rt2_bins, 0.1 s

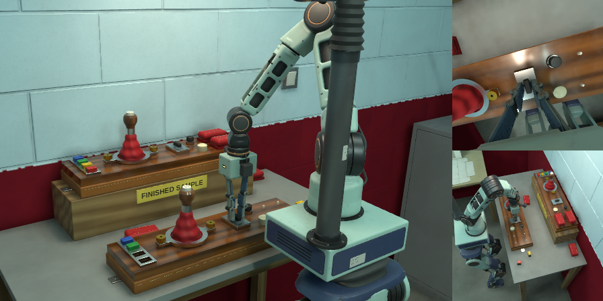R 327 84 98, -1 0 -100, 1 -100 0, 22. Base. Camera -780 907 751, 77 -55 -32, -57 -82 3

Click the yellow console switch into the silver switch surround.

0 128 128 134 128 128 128 203 128 128 128
